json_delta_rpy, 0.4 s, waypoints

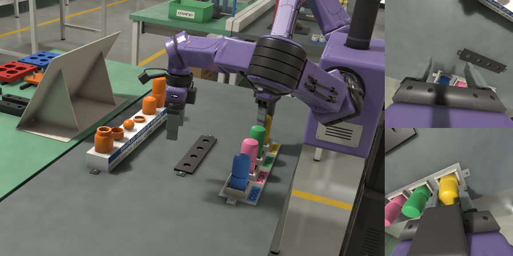R 270 -68 94, 0 0 -100, -21 -98 0, 46. L 446 279 171, 0 0 -100, 21 -98 0, 80. Base. Camera 70 1294 682, 28 -86 -42, -93 -35 9

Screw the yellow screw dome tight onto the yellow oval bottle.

{"right": {"position": {"x": 0.3, "y": -0.1, "z": -0.8}, "rotation": {"roll": 0.0, "pitch": 0.0, "yaw": -16.5}, "grip": 0.41}, "left": {"position": {"x": 0.4, "y": 0.1, "z": 0.0}, "rotation": {"roll": 0.0, "pitch": 0.1, "yaw": 0.1}}, "base": {"forward": 0.0, "left": 0.0, "turn_left": -0.1}}
